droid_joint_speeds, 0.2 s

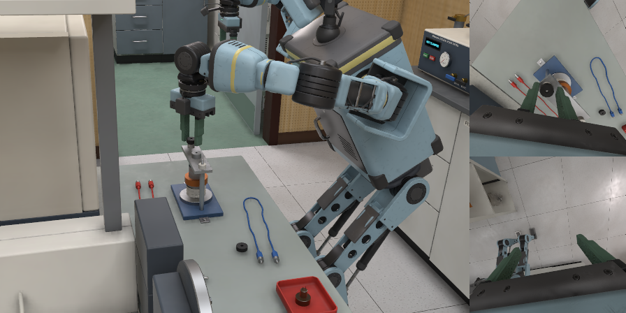R joints 60 115 -6 127 123 -96 31, 305 -421 215, 0 0 -100, 0 -100 0, 110. L joints 142 32 -103 81 -72 91 81, 584 200 151, 1 0 -100, -56 83 -1, 33. Torso joints 360. Base. Camera 901 1500 716, -29 -86 -42, -95 30 4

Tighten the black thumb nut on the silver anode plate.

[0.01, 0.00, -0.01, 0.00, 0.00, 0.00, 0.00, 0.00, 0.08, -0.02, -0.13, 0.02, 0.07, -0.07, 2.18, 0.70, 0.000, 0.000, 0.000, 0.00]
